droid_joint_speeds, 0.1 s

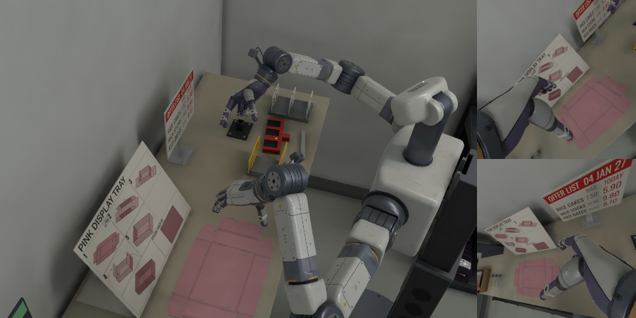R joints 88 27 -62 87 -83 69 -91, 573 52 1153, -35 83 -44, 85 9 -52, 96, tips 15 -12 123, 23 106 124, 6 106 125, -10 40 66, -21 39 60. L joints -3 92 53 123 98 -100 35, 369 385 1186, 0 0 -100, -100 0 0, 96, tips 15 12 123, 21 -106 124, 4 -106 125, -13 -107 122, -28 -104 102. Torso joints 644. Base. Camera -9 1149 2219, 33 -63 -70, -86 -50 4

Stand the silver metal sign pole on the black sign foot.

[-0.67, 0.53, 0.49, 0.42, 1.02, -1.01, 1.09, 0.00, 0.000, 0.000, 0.000, 0.000, 0.000, 0.000, 0.000, 0.000, 0.000, 0.000, 0.000, 0.000, 0.000, 0.000, 0.000, 0.00, 0.06, 0.00, -0.05, 0.03, 0.02, -0.01, 0.00, 0.000, 0.000, 0.000, 0.000, 0.000, 0.000, 0.000, 0.000, 0.000, 0.000, 0.000, 0.000, 0.000, 0.000, 0.000, -0.018, 0.000, 0.000, 0.00]
